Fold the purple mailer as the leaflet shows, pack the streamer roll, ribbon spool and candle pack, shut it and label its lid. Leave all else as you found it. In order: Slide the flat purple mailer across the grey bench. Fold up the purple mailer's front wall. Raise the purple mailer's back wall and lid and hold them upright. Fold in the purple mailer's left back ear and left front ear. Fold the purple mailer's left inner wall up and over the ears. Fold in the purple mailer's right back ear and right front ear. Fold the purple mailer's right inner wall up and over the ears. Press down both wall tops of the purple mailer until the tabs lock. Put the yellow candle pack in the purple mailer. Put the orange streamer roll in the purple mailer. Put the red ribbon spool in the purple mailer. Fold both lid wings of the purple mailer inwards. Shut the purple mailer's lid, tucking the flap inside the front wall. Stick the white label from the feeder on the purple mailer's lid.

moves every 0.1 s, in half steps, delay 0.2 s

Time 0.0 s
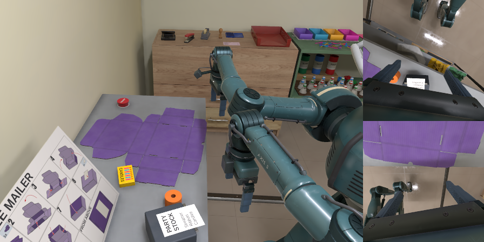C533 R538651510500600501481499598110e548607435 L540649393500600500518500402110e569605324

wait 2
B500497499
B500494498
B501491497
B501488497
B501486496
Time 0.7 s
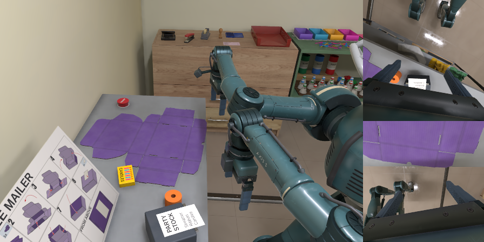C533 R538651512500600501482499598110e547607437 L539649395500600500517500401110e568605325

B501483495
B501480494
B501478493
B501476492
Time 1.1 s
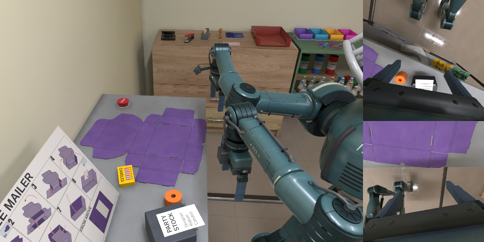C533 R538651521500600501483499599110e546607447 L537649404500600500516500401110e565605335

B501474492
B501471491
B502469490
B502468490
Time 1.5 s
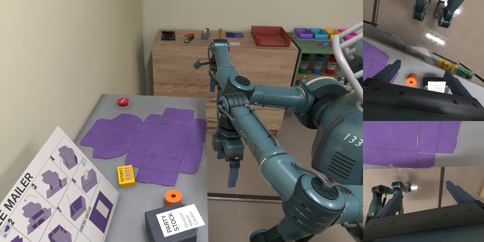C533 R538651533500600501485499599110e545607456 L535649416500600500513500401110e562605344

B502467490
B502465489
B502464489
B502463489
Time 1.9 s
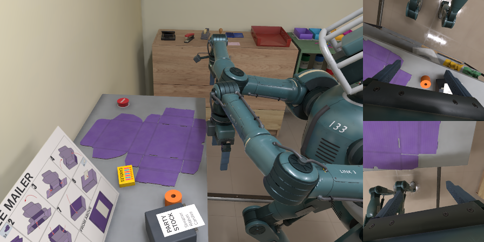C533 R539651551500600501489499599110e543607473 L532649434500600500510500401110e556605360

B501462488
B501461488
B502461488
B502461488
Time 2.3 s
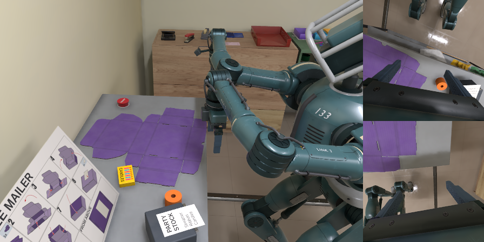C533 R541651570500600501492499600110e542607493 L529649454500600500507500400110e551605379

B502461488
B502461488
B502462488
B502463488
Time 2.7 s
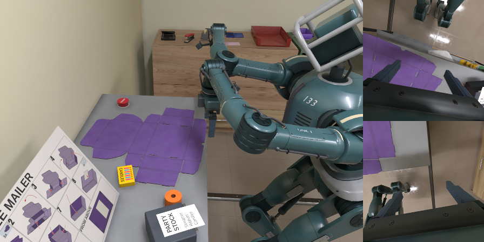C533 R543651591500600501496499600110e542607513 L527649475500600500503500400110e547605400

B502463489
B502464489
B502466489
B501468490
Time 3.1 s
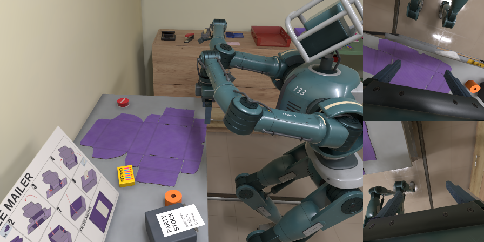C533 R546651611500600501499499600110e542607533 L526649495500600500499500400110e543605420

B501469491
B502471491
B502473491
B501475492
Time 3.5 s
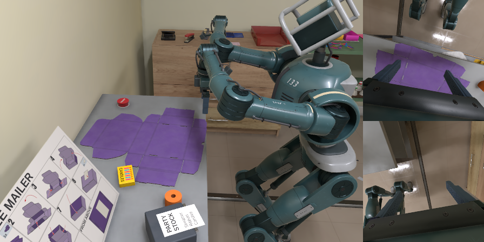C533 R549651629500600500503500600110e543607554 L526649515500600500496500400110e539605441

B501477493
B501479494
B501482495
B501485495
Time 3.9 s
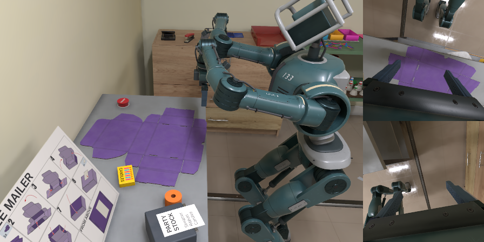C533 R552651640500600500505500600110e544607564 L526649526500600500494500400110e538605450

B501488496
B500491497
B500493498
B500496499
